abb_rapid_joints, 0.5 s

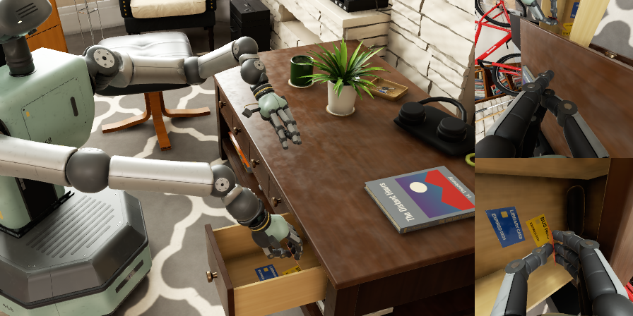R joints 93 -6 -117 35 -41 21 102, 788 81 113, 38 38 -84, 60 59 54, 0, tips 0 -10 144, 23 5 147, 0 6 147, -23 6 147. L joints 46 59 -18 100 -71 -10 78, 667 334 270, 68 -41 -61, -52 31 -79, 0, tips 0 -25 136, 23 -9 155, 0 -33 156, -23 -9 156. Torso joints 201. Camera 1118 -748 1055, -40 70 -59, 88 48 -3
T_ROB_R: MoveAbsJ [92.5,-6.4,-116.7,34.8,-40.7,20.5,102.2], vmax, fine, tool0;
T_ROB_R: g_MoveTo 0.0;
T_ROB_R: Set_thumb [0.0,-9.6,144.1];
T_ROB_R: Set_index [23.0,5.5,146.5];
T_ROB_R: Set_middle [0.0,5.7,146.6];
T_ROB_R: Set_ring [-23.0,5.8,146.8];
T_ROB_L: MoveAbsJ [45.8,59.4,-17.8,99.9,-71.1,-10.0,78.1], vmax, fine, tool0;
T_ROB_L: g_MoveTo 0.0;
T_ROB_L: Set_thumb [0.0,-25.3,136.2];
T_ROB_L: Set_index [23.0,-8.9,155.4];
T_ROB_L: Set_middle [0.0,-32.5,155.6];
T_ROB_L: Set_ring [-23.0,-9.4,155.7];
Set_torso [200.7];

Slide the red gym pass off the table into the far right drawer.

T_ROB_R: MoveAbsJ [89.5,-12.2,-120.9,24.1,-39.6,25.5,101.6], vmax, fine, tool0;
T_ROB_R: Set_thumb [0.0,-6.5,142.7];
T_ROB_R: Set_index [23.0,3.0,145.6];
T_ROB_R: Set_middle [0.0,3.7,145.5];
T_ROB_R: Set_ring [-23.0,3.3,145.9];
T_ROB_L: MoveAbsJ [45.7,59.4,-17.8,99.9,-71.1,-10.0,78.0], vmax, fine, tool0;
T_ROB_L: Set_thumb [0.0,-31.3,130.1];
T_ROB_L: Set_index [23.0,-9.5,155.4];
T_ROB_L: Set_middle [0.0,-18.5,155.1];
T_ROB_L: Set_ring [-23.0,-8.6,155.6];
